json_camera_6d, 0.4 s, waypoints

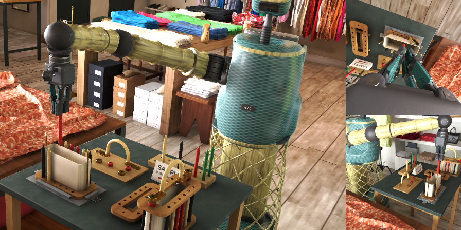R -358 -22 1372, -8 93 36, -84 -26 48, 5. Base. Camera 801, 10 -93 -36
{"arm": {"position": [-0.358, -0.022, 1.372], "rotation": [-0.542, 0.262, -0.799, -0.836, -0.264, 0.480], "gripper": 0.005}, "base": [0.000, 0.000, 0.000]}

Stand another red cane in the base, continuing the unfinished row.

{"arm": {"position": [-0.381, 0.059, 1.397], "rotation": [-0.540, 0.250, -0.803, -0.835, -0.275, 0.476], "gripper": 0.000}, "base": [0.000, 0.000, 0.000]}
